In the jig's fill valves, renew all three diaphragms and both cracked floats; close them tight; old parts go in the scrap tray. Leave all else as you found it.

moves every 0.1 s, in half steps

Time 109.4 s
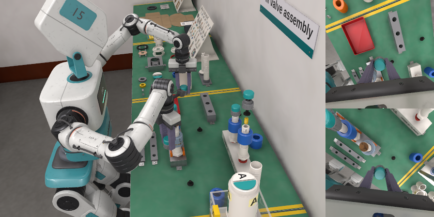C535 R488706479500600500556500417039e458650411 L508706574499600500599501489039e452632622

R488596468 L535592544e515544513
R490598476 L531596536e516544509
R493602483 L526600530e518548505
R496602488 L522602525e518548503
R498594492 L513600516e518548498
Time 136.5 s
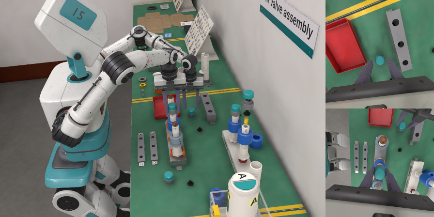C535 R493700528500600500600500502039e455611467 L517737585500600500599500489052e457648625

R500500500500458500500
R500500500500412500500
R500500500499398502500
R500500500500398500500e520522485
R500500500500398500500
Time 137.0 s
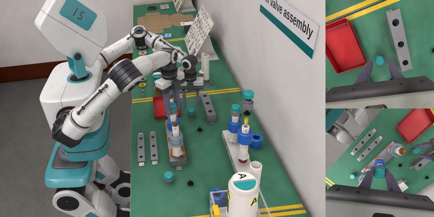C535 R493700528500600500567500574039e460616463 L517737585500600500599500489052e457648625

R500500500500398500500
R500500500500398500500
R500500500500398500500
R500500500500398500500
R500500500500398500500
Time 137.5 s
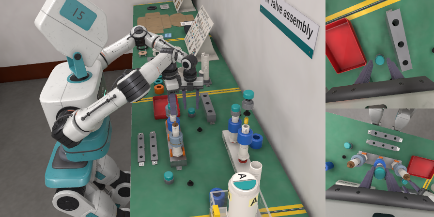C535 R493700528500600500475500597039e466623459 L517737585500600500599500489052e457648625

R500500500500398500500e513520495
R500500500500398500500
R500500500500398500500
R500500500500398500500
R500500500500396500500
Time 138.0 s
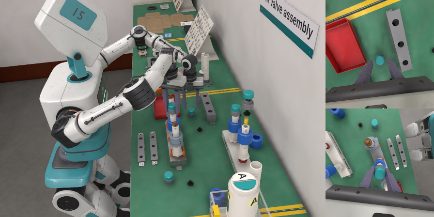C535 R493700528500600500405500532039e470630457 L517737585500600500599500489052e457648625

R500498500500396500500
R500498500500398500500e507514497
R500500500500398500500
R500500500500398500500
R500500500500398500500
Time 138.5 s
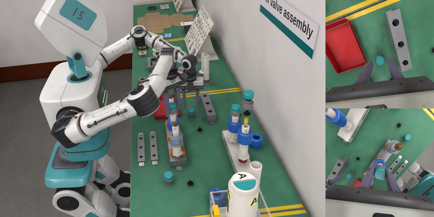C535 R493700528500600500421500439039e472636456 L517737585500600500599500489052e457648625

R500500500500398500500
R500500500500398500500
R500500500500396500500e506514499
R500498500500396500500
R500500500500398500500
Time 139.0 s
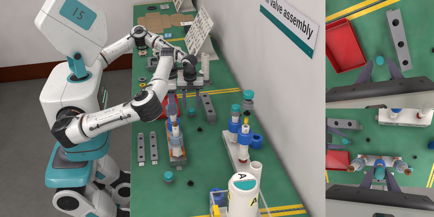C535 R493700528500600500508500400039e474641456 L517737585500600500599500489052e457648625

R500500500500398500500
R500500500500398500500
R500496500500404500500e502506501
R499486502500440500500
R499472502
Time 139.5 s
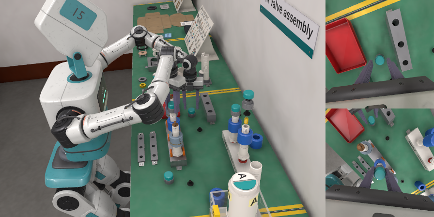C535 R493697528500600500574500433039e475643456 L517737585500600500599500489052e457648625

R500462500
R500460500
R500474500
R500490500
hold
